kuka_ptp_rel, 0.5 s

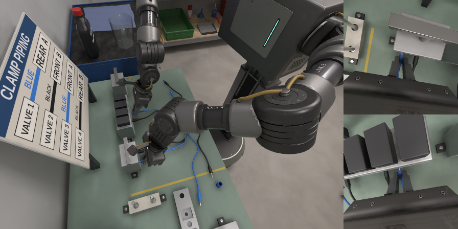R joints 97 3 -124 84 -51 -13 5, 625 -48 50, 41 5 -91, -20 -97 -14, 11. L joints 96 18 -123 80 -47 -5 -39, 670 179 50, 36 -7 -93, -20 -98 0, 11. Torso joints 795. Camera 700 404 680, -28 -48 -83, -89 46 4

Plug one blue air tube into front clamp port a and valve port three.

R: PTP_REL {A1 -0.29, A2 -0.15, A3 -0.13, A4 -1.82, A5 0.44, A6 0.96, A7 -1.29}
R: GRIP(0.3)
L: PTP_REL {A1 -0.48, A2 -1.13, A3 -0.04, A4 -3.06, A5 0.15, A6 1.57, A7 -1.14}
L: GRIP(0.0)
